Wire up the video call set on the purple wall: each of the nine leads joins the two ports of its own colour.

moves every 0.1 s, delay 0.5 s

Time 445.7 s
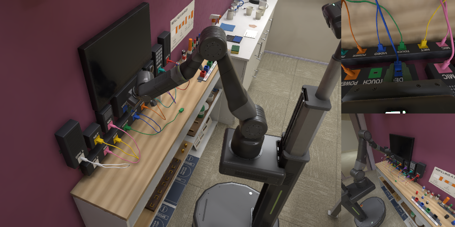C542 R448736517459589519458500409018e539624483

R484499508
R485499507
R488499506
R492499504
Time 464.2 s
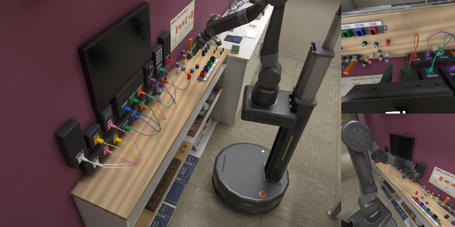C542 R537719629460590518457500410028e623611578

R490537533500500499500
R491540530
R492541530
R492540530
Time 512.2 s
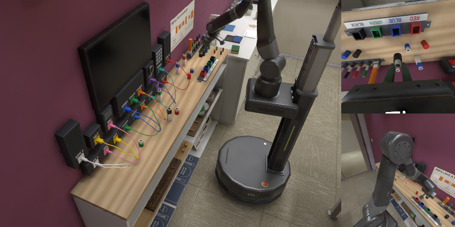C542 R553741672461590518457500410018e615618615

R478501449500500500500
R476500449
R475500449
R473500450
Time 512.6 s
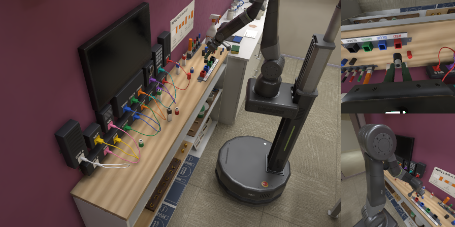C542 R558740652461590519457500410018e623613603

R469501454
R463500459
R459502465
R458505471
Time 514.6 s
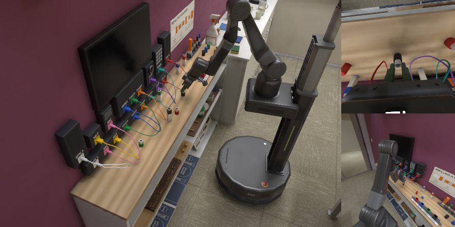C542 R519767597462590519457501410018e581633587

R501500500500499500508
hold
hold
hold
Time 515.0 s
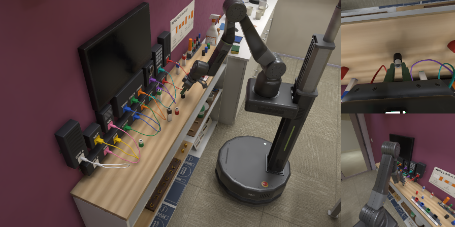C542 R519770597461590519457500410018e579635589

hold
hold
R503495499
R506486498
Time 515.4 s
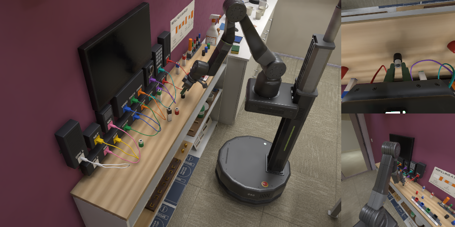C542 R519770597461590519458500409018e579635589

R510474497
R513462496
R513454498500501500534
R511450501
R509449503500500499500
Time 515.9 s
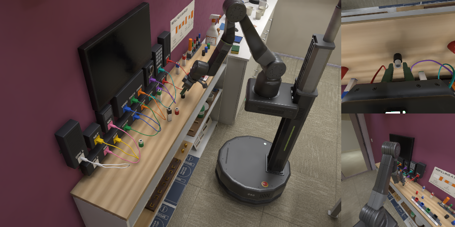C542 R519770596461590518458500409026e579634589

R508448504
R507447505
R507447505
R506447505
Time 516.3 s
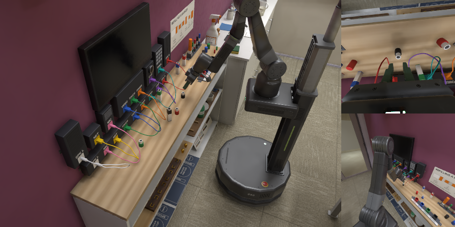C542 R523755595461590518457500410026e594625584

R506447505
R506449505500500499500
R506451505
R505458505500500500500
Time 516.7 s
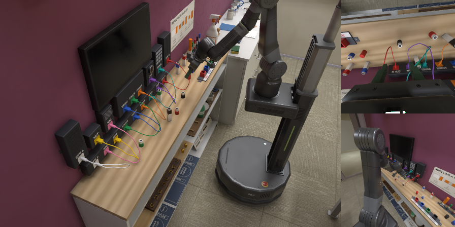C542 R527733597461590518458500409060e614615586

R504468504
R502481502500500500500
R501492501
hold
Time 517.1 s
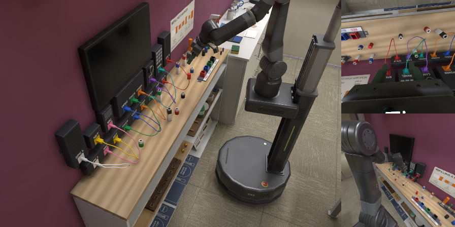C542 R529711598462591518458500409060e631611589

hold
hold
hold
R500500501
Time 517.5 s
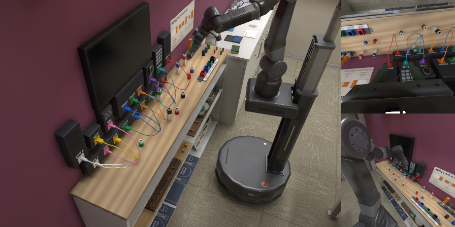C542 R531696600462591518458500409060e639610591

R499500502
hold
hold
R501500500
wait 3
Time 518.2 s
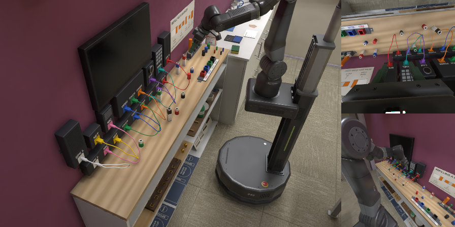C542 R530696600462591518458500409060e639610591

hold
hold
hold
hold
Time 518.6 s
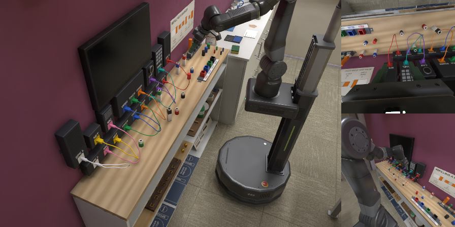C542 R531696600462591518458500409060e639610591

hold
hold
hold
hold
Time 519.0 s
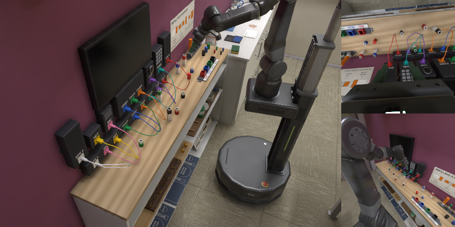C542 R531696600462591518458500409060e639610591

done
